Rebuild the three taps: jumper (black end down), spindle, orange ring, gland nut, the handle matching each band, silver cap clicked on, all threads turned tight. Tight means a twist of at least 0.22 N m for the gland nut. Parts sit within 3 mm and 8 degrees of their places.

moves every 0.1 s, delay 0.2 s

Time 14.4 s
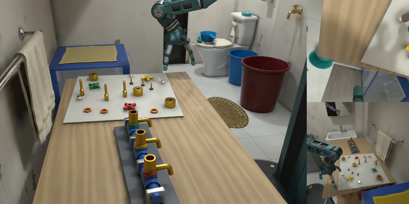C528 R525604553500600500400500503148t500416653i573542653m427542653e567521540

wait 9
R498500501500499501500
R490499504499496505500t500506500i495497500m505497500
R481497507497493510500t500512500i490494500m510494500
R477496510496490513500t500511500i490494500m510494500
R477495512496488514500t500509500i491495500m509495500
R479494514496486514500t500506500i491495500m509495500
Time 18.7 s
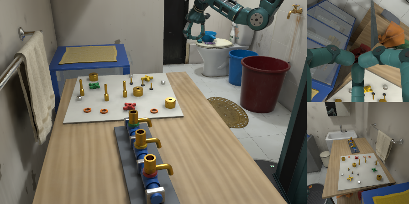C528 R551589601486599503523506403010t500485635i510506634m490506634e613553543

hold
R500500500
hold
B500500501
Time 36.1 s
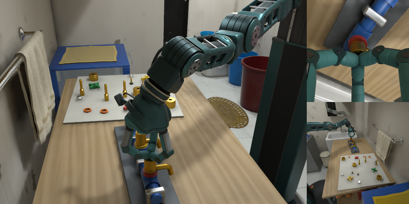C528 R499599375502600501595497530001t500492635i508505636m492505636e557541431

Rt500498500
Rt500498500i502501500m498501500
Rt500498500i502501500m498501500
Rt500495500i505503500m495503500
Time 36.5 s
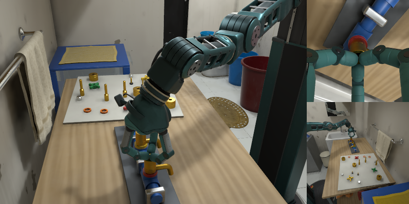C528 R499600375502600501595497530004t500491636i509505636m491505636e557541431

R500499500t500497500i502501500m498501500
R500493500t500495500i503502500m496502500
R500487502
R499481513500502500500t500497500i502501500
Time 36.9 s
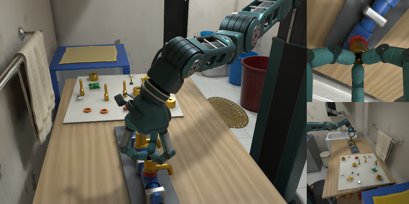C528 R499599375502600501595497530013t500486636i513507636m487507636e557541431

R498480526500504500500
R497487540500507500500
R497497551500509500500
R496504558501510500500
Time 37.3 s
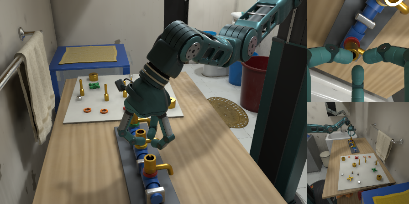C528 R499591384502600501597498525018t500483636i515508636m485509636e557552436

R496506559501509500500
R496507558501509500500
R496508558501510500500
R496508557501510500500
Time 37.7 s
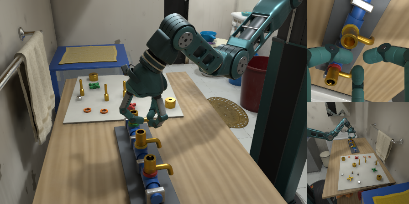C528 R497593408501600500599499512018t500483636i515508636m485509636e556569448

R496507557501509500500
R496507558501509500500
R495507558500510499500
R496507557500510499500
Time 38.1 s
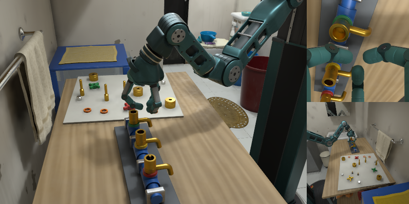C528 R496596429501600501600499500018t500483636i515508636m485509636e556576457

R496507556501509500500
R496507557501509500500
R495507557501510500500
R496507557500510501500
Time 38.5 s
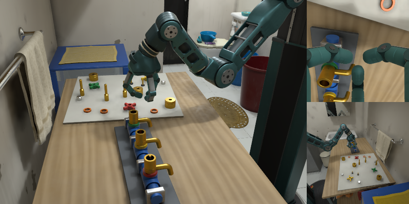C528 R494599452501600500599499487018t500483636i515508636m485509636e556583469

R496507557500509501500
R496506557501509500500
R496507557501510500500
R496507557500510500500
